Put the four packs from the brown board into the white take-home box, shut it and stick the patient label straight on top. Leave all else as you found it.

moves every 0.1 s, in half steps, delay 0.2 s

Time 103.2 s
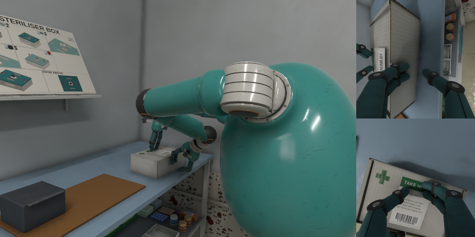C508 R476576523481597512524493597025t500479645i512521647m488521647e558531535 L505591502454573551562567460026t500522646i512479646m488480646e480516429

R536506479504510503500e523520505 Lm500496501
R536506479502510504500 Lm500496501
R536506479502510504500t500497501
R534506480502510504500
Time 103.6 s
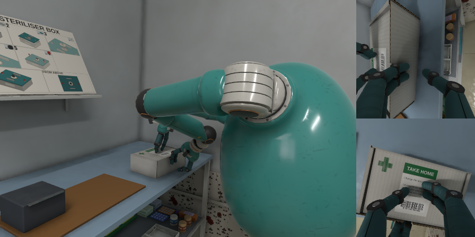C508 R483576518478596516532492594025t500478645i512521647m488521647e564534537 L505591502454573550562567460026t500522646i512479646m488479647e480516429

R535506477502510502500
R536506479504510501500
R528506484504506501500
hold
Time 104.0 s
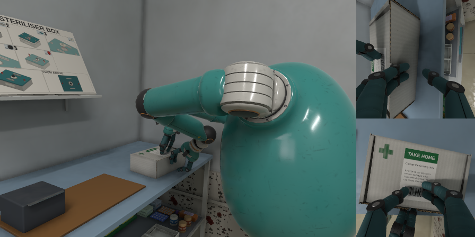C508 R490576514477595519538491592026t500478646i512521647m488521647e568537538 L505590502454573550562567460026t500522646i512479646m488479647e480516429

R504506498
R502506500500500498500
hold
R500494500t500489500i500509500m500508500 L505494493t500508500i500491500m500487500
R496472502t500478500i500517500m500517500 L513482478t500517500i500483500m500476500
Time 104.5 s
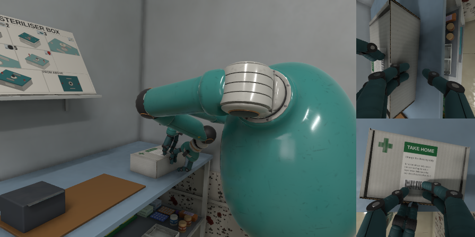C508 R491576513476595520540490591026t500477646i512521647m488521647e568537538 L505590502453573550562567460026t500522646i512479646m488478647e480516429

R486450514500500502500t500474499i500522500m500522500e490456513 L511466460499500494500t500518500i500482500m500479499
R476442529499500504500t500485500e492446517 L495452446498496486500i500487500m500490499
R465442543497500506500t500495500 L474440441497492478500m500499500
R456448552497500510500 L456438437496490470500m500502500
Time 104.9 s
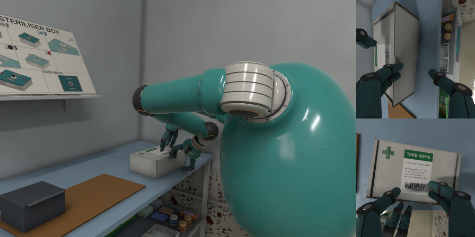C508 R488567516475595520540491591069t500454645i512540647m488540647e567530540 L506583495456575550566564461062t500539646i512463647m488458646e475511425

R453450560498502512500 L440440437496490468500
R453452560498502512500 L427446437496490470500
R457454556497500510500 L419454438497492474500
R460458549497500510500 L414460440497492476500
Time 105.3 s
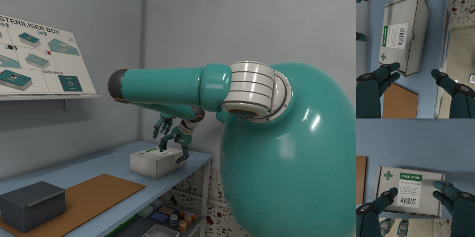C508 R479556529468593518541496591072t500455646i512543647m488544647e566523542 L494570481470584545581548465064t500541646i512460647m488459647e461501403

R470470536 L412464441495492476500
R484484520501500504500 L412464441495492476500
R495496507 L418466446497494480500
L429472453498494484500
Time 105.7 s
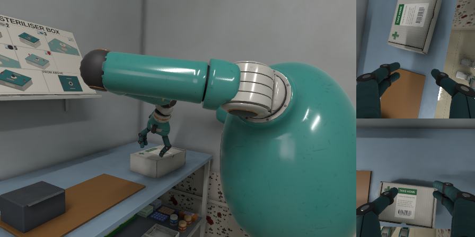C508 R472549537463591517541500591072t500455646i512543647m488544647e564519542 L473561467484590540590530469064t500541646i512460647m488459647e456493377

R500500500 L452482468498496488500
L474490485499498492500
L489498495
L498500498
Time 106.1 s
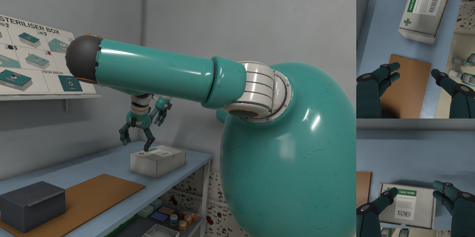C508 R472549537463591517541500591072t500455646i512543647m488544647e564519542 L464558461491591539593522471064t500541646i512460647m488459647e457491366

hold
hold
hold
hold
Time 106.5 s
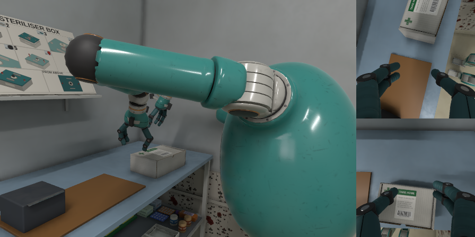C508 R472549537463591517541500591072t500455646i512543647m488544647e564519542 L464558461491591539593522471064t500541646i512460647m488459647e457491365

hold
hold
hold
hold
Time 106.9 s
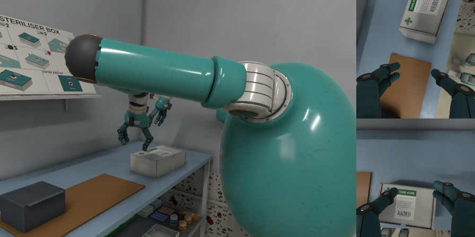C508 R472549537463591517541500591072t500455646i512543647m488544647e564519542 L464558461491592539593522471064t500541646i512460647m488459647e457491365

done
